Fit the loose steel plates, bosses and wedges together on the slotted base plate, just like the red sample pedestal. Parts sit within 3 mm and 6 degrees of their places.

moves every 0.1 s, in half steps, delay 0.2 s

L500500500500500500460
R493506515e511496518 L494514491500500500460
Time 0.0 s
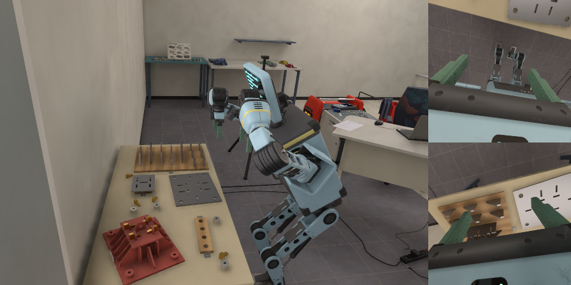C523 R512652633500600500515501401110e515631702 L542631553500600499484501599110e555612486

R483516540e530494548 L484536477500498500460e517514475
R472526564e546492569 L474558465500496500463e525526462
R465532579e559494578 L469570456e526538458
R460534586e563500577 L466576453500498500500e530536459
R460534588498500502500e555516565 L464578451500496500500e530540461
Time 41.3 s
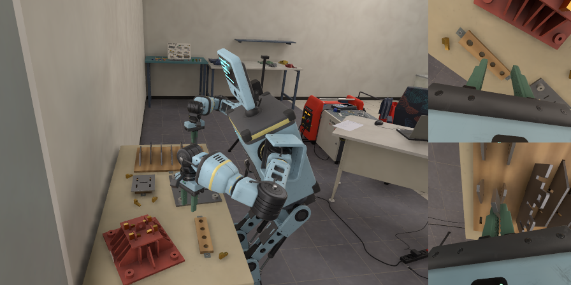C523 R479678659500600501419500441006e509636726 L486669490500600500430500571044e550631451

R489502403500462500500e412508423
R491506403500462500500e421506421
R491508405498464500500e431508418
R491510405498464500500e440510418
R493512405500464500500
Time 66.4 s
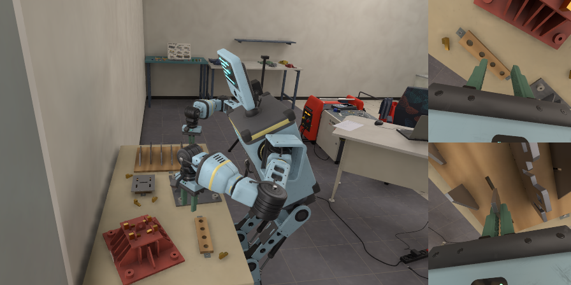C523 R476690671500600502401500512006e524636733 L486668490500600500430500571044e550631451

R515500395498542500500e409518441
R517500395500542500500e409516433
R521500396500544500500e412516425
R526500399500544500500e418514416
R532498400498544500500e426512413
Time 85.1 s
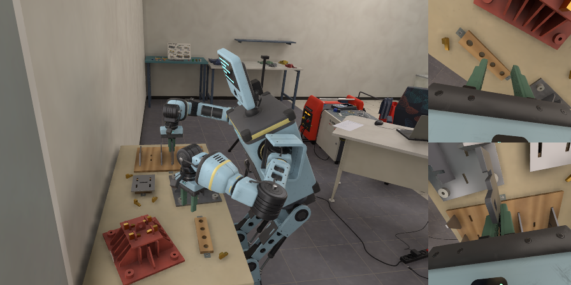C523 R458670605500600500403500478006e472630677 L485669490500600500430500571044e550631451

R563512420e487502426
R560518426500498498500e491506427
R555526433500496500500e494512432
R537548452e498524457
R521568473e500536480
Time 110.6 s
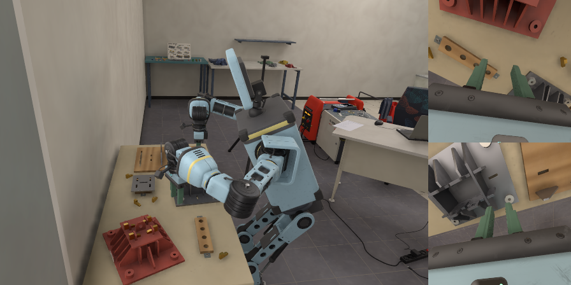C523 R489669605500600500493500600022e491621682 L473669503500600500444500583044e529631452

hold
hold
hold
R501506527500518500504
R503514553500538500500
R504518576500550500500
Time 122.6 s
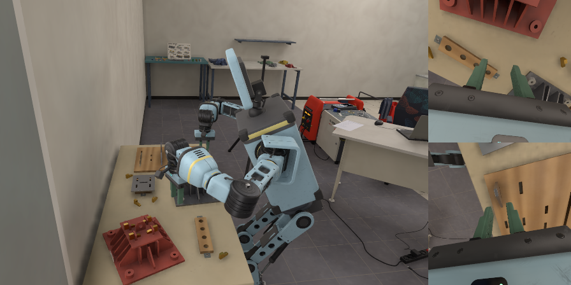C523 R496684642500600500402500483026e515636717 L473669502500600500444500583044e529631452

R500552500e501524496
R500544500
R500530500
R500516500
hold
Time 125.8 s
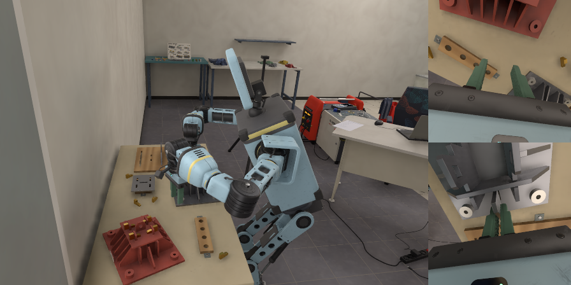C523 R479693604500600500403500475006e490639681 L473669503500600500444500583044e529631452

hold
hold
R503504494
R504510489
R503512492
R503512496
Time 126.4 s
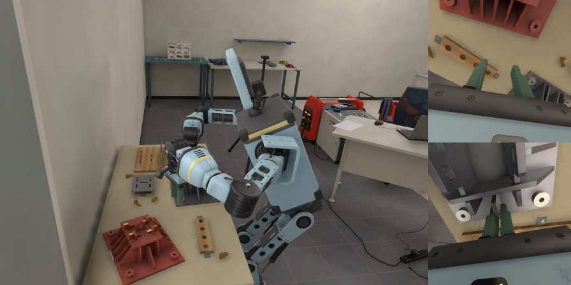C523 R479696604500600500403500475006e490641681 L473668503500600500444500583044e529631452

R500512500
R500512500
hold
hold
R500504500500500498515
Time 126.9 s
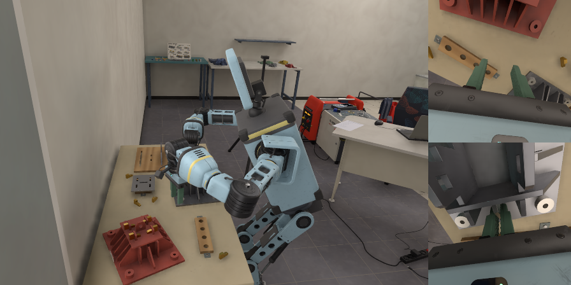C523 R480700603500600500403500474006e490643680 L473669503500600500444500583044e529631452

R500504500500500498513
hold
hold
hold
hold
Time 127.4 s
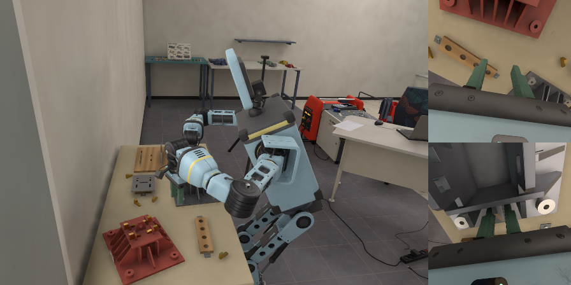C523 R480700603501600500403501474019e490643679 L473669502500600500444500583044e529631452

R500468500
R500436502
R492422509
R482426521
R462444544500502500500
R443466565500504500511
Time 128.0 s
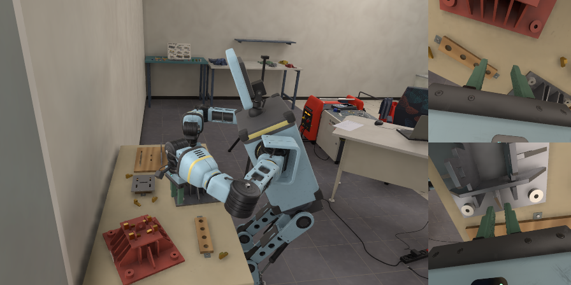C523 R479687604500600500403501475019e489637680 L473669502500600500444500583044e529631452

R435480578500504500500
R433484579500504500500
R431486579500504500500
R431486579e519488532
R431486579500504502500
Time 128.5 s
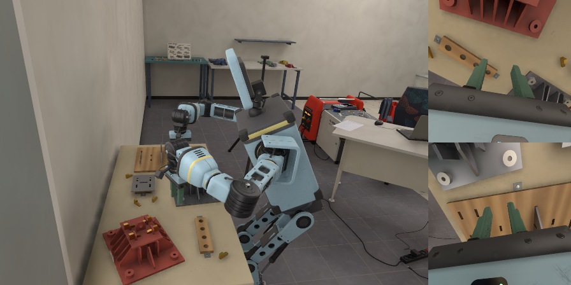C523 R460679625501600500402501478030e495633693 L473669503500600500444500583044e529631452

R431484579
R433486579500504500500
R433486577500506500500
R438490570
R447494559500502502500
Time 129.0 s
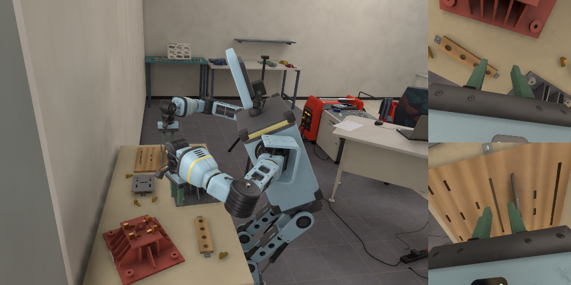C523 R443675645501600500402501481030e498630698 L473669502500600500444500583044e529631452

R462504542
R479512525
R492510509
R498504502
hold
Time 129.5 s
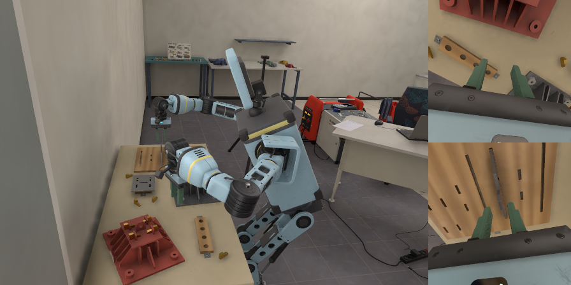C523 R432676657501600499402501483030e498630697 L473669502500600500444500583044e529631452

hold
R500518500502502500500
R498538500504502501500
R498552500
R500556500
R500556500
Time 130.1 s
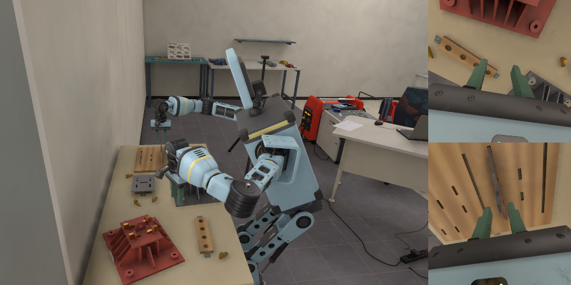C523 R432680657500600501401500484030e498632697 L473669502500600500444500583044e529631452

R500550500
R500538500
R500528500
R500514500
hold
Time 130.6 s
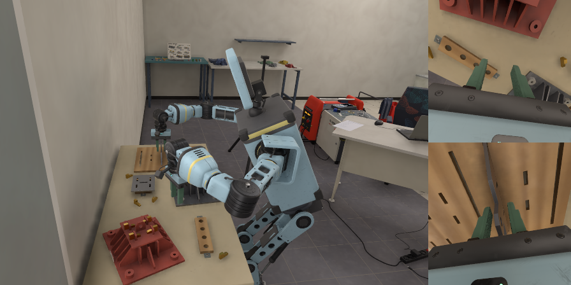C523 R432694657500600501401500483030e498638697 L473669502500600500444500583044e529631452

R500500500
R500500500500500500470
hold
hold
hold
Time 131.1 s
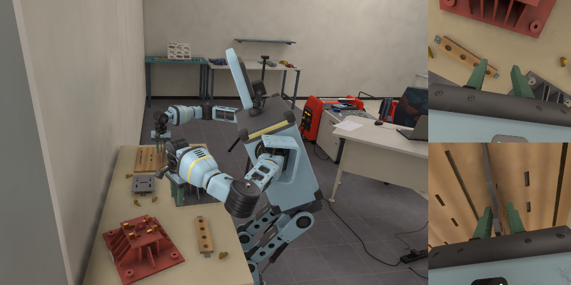C523 R432696657500600501401500484020e498639697 L473669502500600500444500583044e529631452

hold
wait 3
R500478500
R500458498
R506444489500504500500
R516444477500510500500
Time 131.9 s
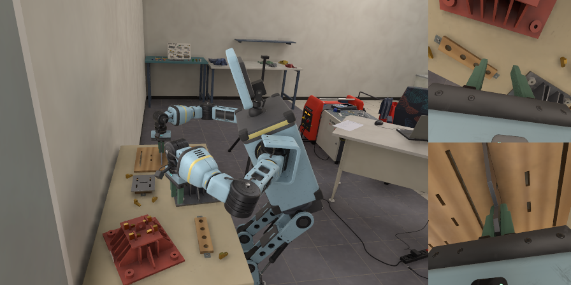C523 R433695657501600501401501483006e498639697 L473669503500600500444500583044e529631452

R531452455500522500500e500476500
R544464437500536500500e498480498
R552470426500542500500e494488491
R555470421498544500500e492488486
R558472417498544498500
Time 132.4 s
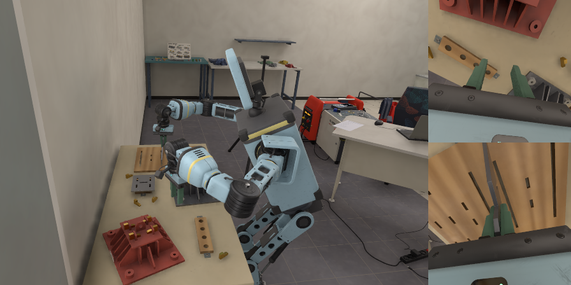C523 R439682648500600502400500501006e497633697 L473669503500600500444500583044e529631452

R558470417500544498500
R556472417500546500500
R556470417500546500500
R558470417500544500500
R558470417498544500500
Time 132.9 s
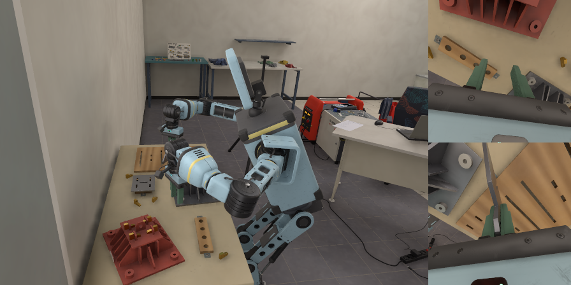C523 R454675626501600501409500542006e494630690 L473669502500600500444500583044e529631452

R557472419498546500500
R555472419500548500500
R553474422500546500500
R552476424500544500500
R552482424500542500500e491474439
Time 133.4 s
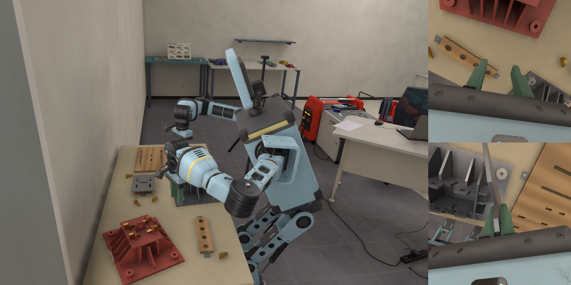C523 R470668603501600500436500577006e489625676 L473669503500600500444500583044e529631452

R552490424500538500500e492478431
R544506437500532500500e494494444
R533520453500526500500e496502457
R517534475e497510481
R505542493500504500500
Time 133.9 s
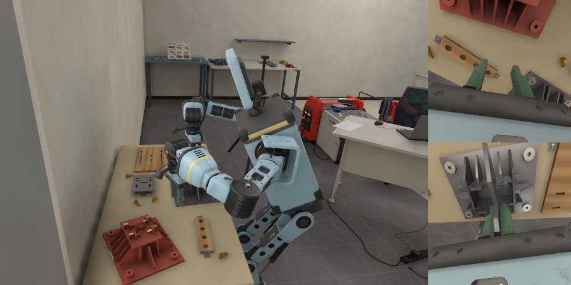C523 R484665583501600500468500595006e486621659 L473669502500600500444500583044e529631452

R500528500
hold
hold
hold
R502506500
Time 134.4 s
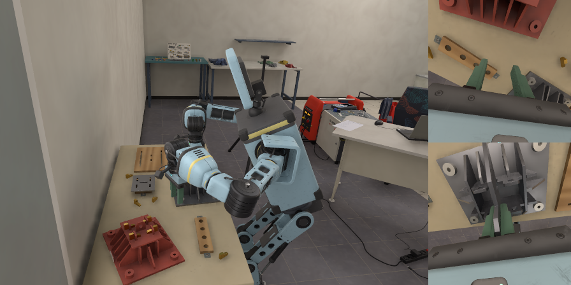C523 R486673580501600500475500597006e485624657 L473669502500600500444500583044e529631452

R502516500498500502500
R502520500
R500516500500500500500
hold
R500500500
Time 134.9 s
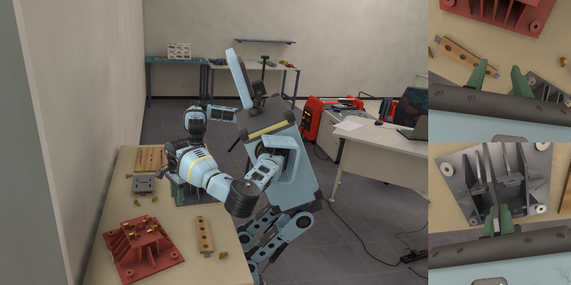C523 R486677580500600499475501597006e485626657 L473669502500600500444500583044e529631452

hold
hold
R500510500
R500526500
R500532500
R500530500
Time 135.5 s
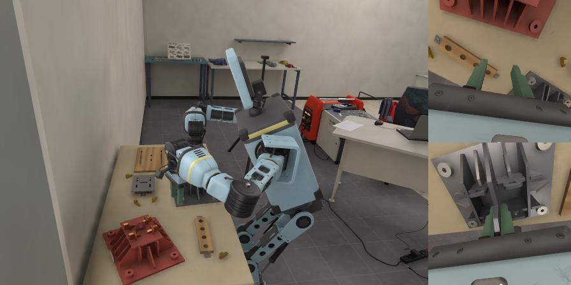C523 R486681580500600500474500597006e485628657 L473669502500600500444500583044e529631452

R500530500
R500530500
R500524500
R500520502
R500516502
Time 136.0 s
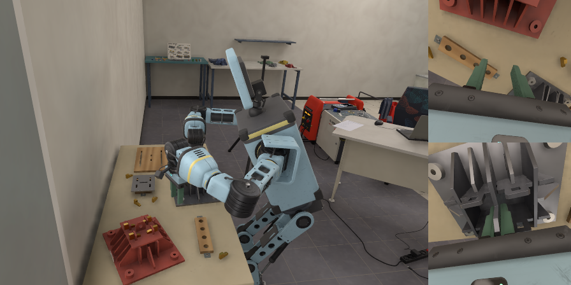C523 R486689580501600500474501597006e485633657 L473669502500600500444500583044e529631452

R500512500
R498506500
hold
hold
hold
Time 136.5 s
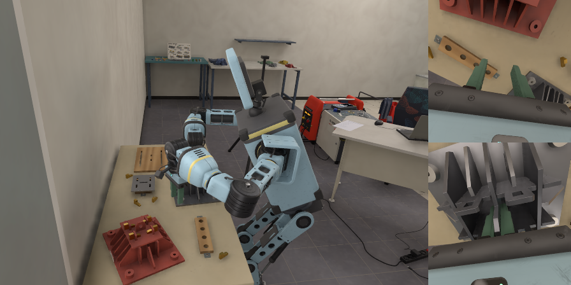C523 R486693580501600500474501597006e485635657 L473669503500600500444500583044e529631452

R500504500500500500516
hold
hold
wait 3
R500470500
R500436500 L497500504500504500540
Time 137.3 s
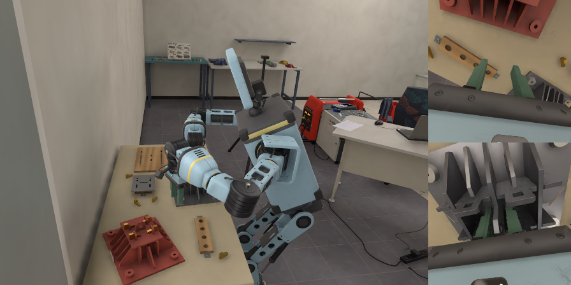C523 R486693580500600500474501597022e485635657 L473669502500600500444500583044e529631452

R501414504 L486506522498518502540
R501414514 L471514546493536503540
R494434542 L458520564491550503540
R491462570 L450524574491558503533
R490482590 L447526578491562504500
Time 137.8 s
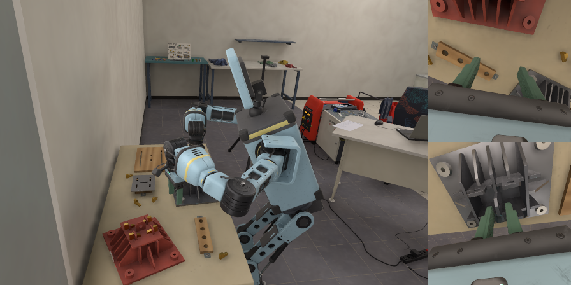C523 R486677581500600500475500597022e485627659 L470670507498600498456501590077e524631455

R490492602 L447524578489564504500
R489496606 L449524578489564504500e438500562
R487496605 L449524578491562504500
R487496605e545502598 L448522576491562504500
R489496606e552498593 L447524578491562504500
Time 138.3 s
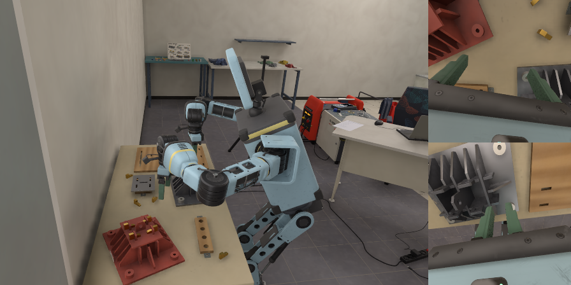C523 R483671605500600499475501597022e490625682 L456677529492599491513510599110e505633471

R489496606 L447524578491562506500
R487496605500500500500 L447522578491564506500
R487498605 L447524580491564504500
R489496606 L449524580491562504500
R489496606 L449524578491562504500e475500571
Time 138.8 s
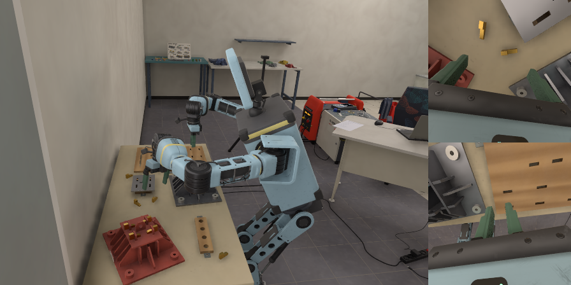C523 R480670635500600499475501597022e505627707 L442683550482598490566519573110e492635490

R487496605 L450522576491560504500
R487496603 L458516564491550504500
R488498599 L469514547493538503500
R491498584500500502500 L481508525498520502500
R492496564e537494519
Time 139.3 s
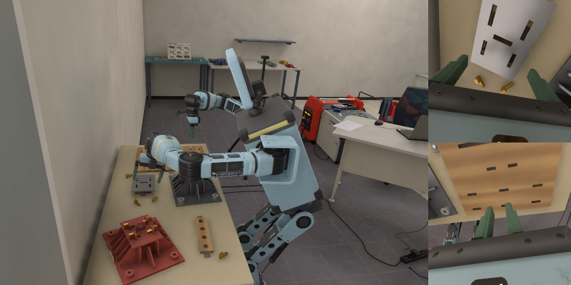C523 R476669664501600500475501597022e524630723 L428690571475597494593526525110e485636510

R496498534
hold
hold
hold
L498514502
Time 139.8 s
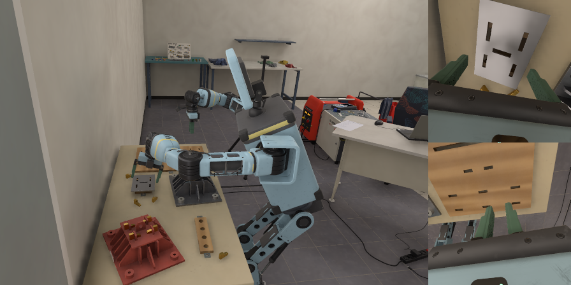C523 R475669678500600499474501597022e532629728 L426691574474596495595527516110e485636513

L494526501
L492532501502502500500
L491530503
L494524501502500498500
L494514501
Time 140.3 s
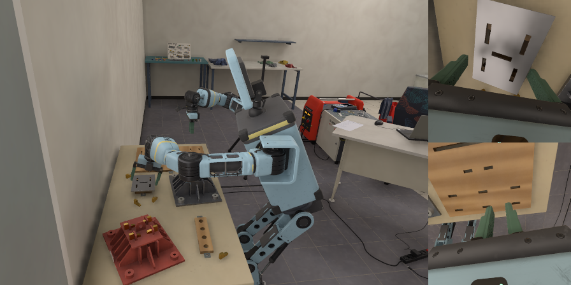C523 R475669678500600500475500597022e532629728 L425695575474596496595527516110e485639514

L494508499501500496500
L498506500501500494500
L498506500501498494500
L498506500501500492500
L498504500501500492500
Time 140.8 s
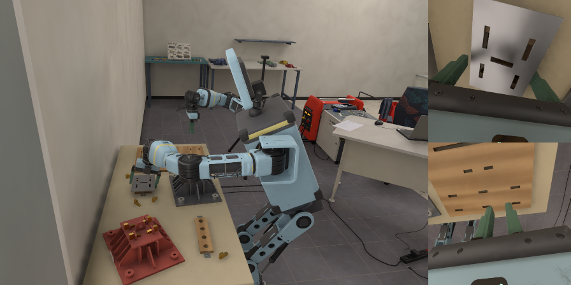C523 R475669678500600500475500597022e532629728 L424699575477597497596523517110e485641516

L498504500501500492500
L498504500501500492500
L500506500502500490500
L500506500502500490500
L502508500502500490500
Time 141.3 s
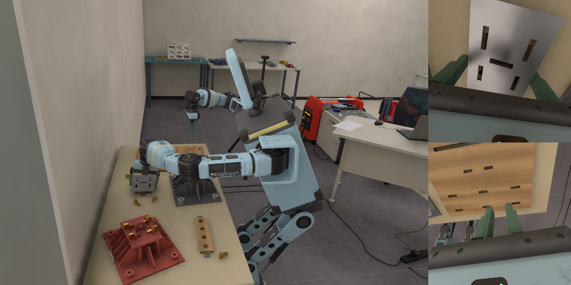C523 R475669678500600500475500597022e532629728 L424701575486599499598514517110e484643519

L502506500502500490500
L502506500501500492500
hold
L500504500500500498490
L500504500500500498490
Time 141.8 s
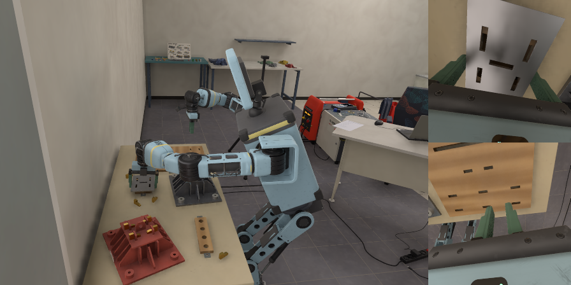C523 R475669678500600500475500597022e532629728 L424702575493600500598506517110e484643522

L500504500500500498490
hold
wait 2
L506480499
L514456501e499472484
L532440504500498500500
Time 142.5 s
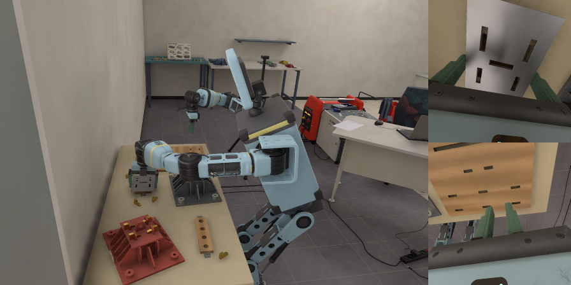C523 R475669678500600500475500597022e532629728 L424702575494600500598506517110e484643522

R502498500 L554438506500496500500
L570442505
L580442506502498500500
L586442508502496500500e508474455
L586440508e509470461
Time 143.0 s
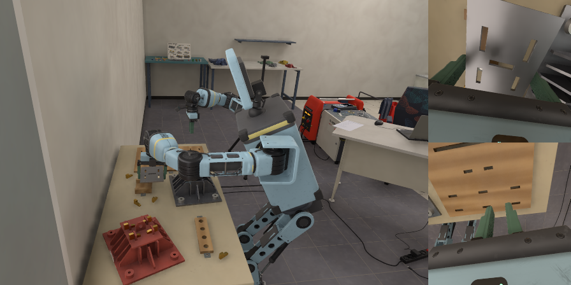C523 R475669678500600500475500597022e532629728 L437688576494600499598506518110e485637514

L588444506500496500500e507474471
L588448506500496500500e506478479
L592458507e506482481
L594468507502498500500e505486483
L596490507500496500500e504492489
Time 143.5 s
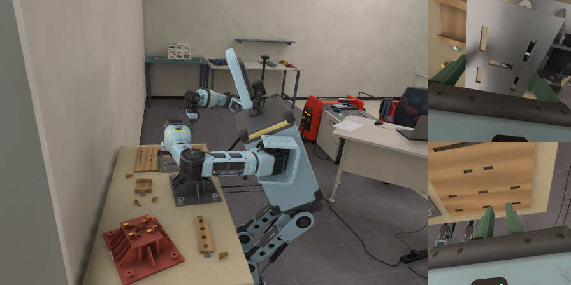C523 R475669678500600500475500597022e532629728 L461674577493600499597507522110e487631504

L594506507500496498500e503498496
L578514506
L556516504502498500500
L530510501
hold
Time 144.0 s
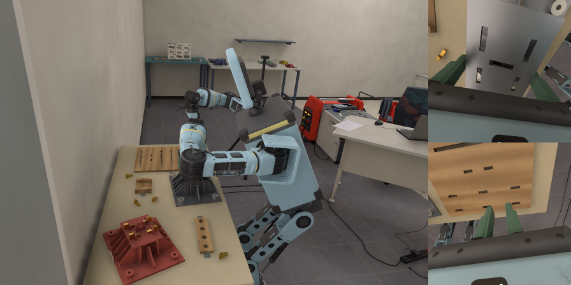C523 R475669678500600500475500597022e532629728 L484675578493600499597507524110e488629502

hold
hold
L500502498500498500500
L499508494
L501512494
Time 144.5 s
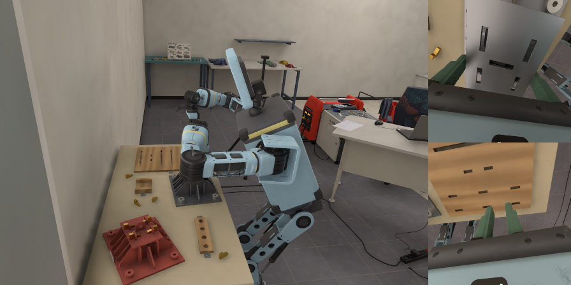C523 R475669678500600500475500597022e532629728 L487676578493600499597507525110e487631502

L500512498
L500512500
L500512500
L502512500
L502510500
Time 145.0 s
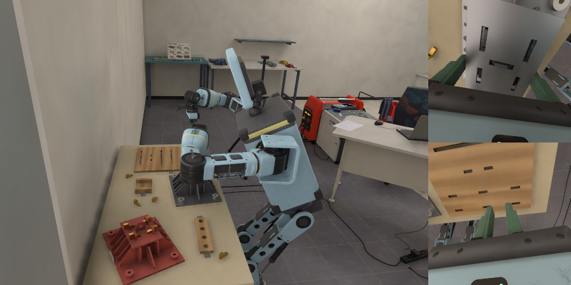C523 R475669678500600500475500597022e532629728 L486680577493600499596507526110e488633501

L500504500
hold
hold
hold
L502506500
L502518500
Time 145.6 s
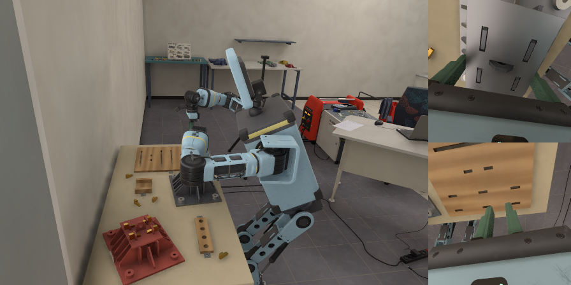C523 R475669678500600500475500597022e532629728 L487683577493600499596507526110e488635500

L500518500
L500510500
L500508500
L502508500
hold
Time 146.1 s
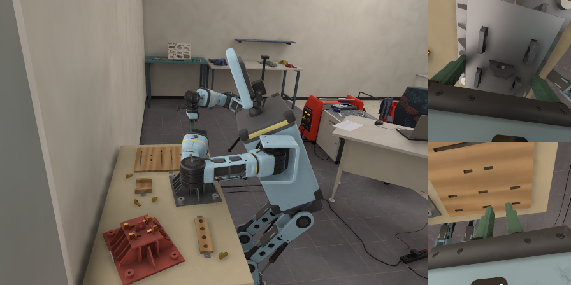C523 R475669678500600500475500597022e532629728 L487687577493600499596507526110e488638500

L500500500
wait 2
L500504500500500500514
hold
L500504500500500502500
L498506500497500506500
L498506500496500511500
L496506499497500514500
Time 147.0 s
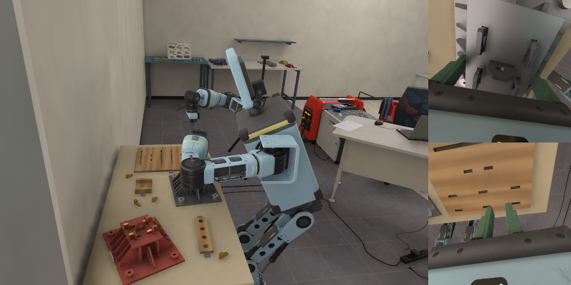C523 R475669678500600500475500597022e532629728 L487688577493600499596507526110e488638500

L496504499498500510500
L498500500497500506500
L498500500497500506500
L500498500499500508500
L500496500499500508500
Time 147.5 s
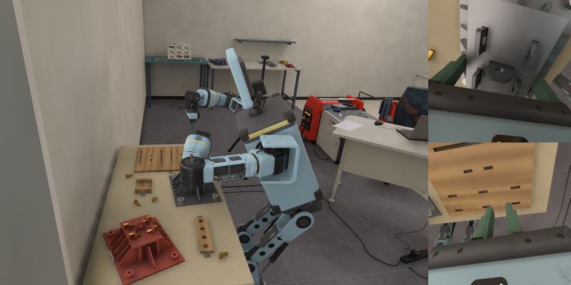C523 R475669678500600500475500597022e532629728 L486689577485599496595516525110e488637501

L498494500499500508500e497486506
L500490500
L504484501
L506478501
L506474501
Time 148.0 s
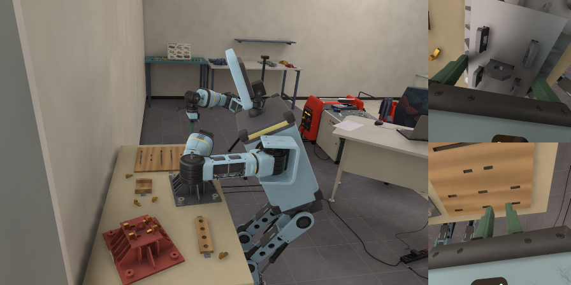C523 R475669678500600500475500597022e532630728 L486686577479598495594522525110e487634503

L509468504
L511460504
L509466504
L504484501
hold
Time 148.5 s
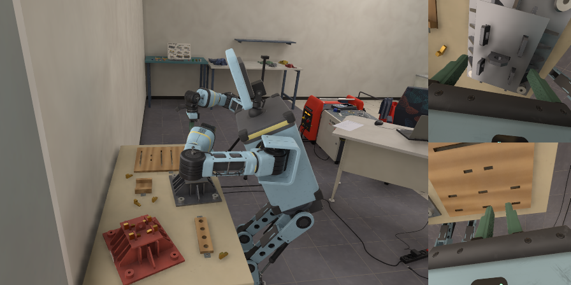C523 R475669678500600500475500597022e532630728 L488678577479598496594522525110e487631504

hold
hold
L494480497
L485460493500498500500
L468464484500492498500
L450480475501484494500
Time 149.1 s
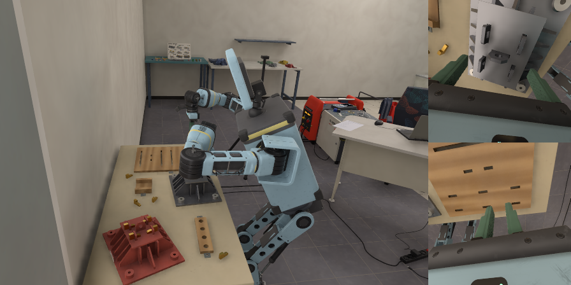C523 R475669678500600500475500597022e532630728 L488676577479598495594522525110e487629504

L430488463501478492500
L416496456503478492460
L414510456503478494460e512504468
L416526456503478496460
L416536458503478496460
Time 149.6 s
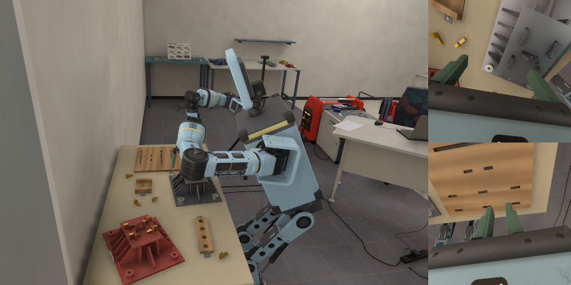C523 R475669678500600500475500597022e532629728 L470670568486599494590515541098e490628495

L418542459505476495460
L418542459505476495471
L418542459505476495500
L418542459505478495500
L418542459503478496500
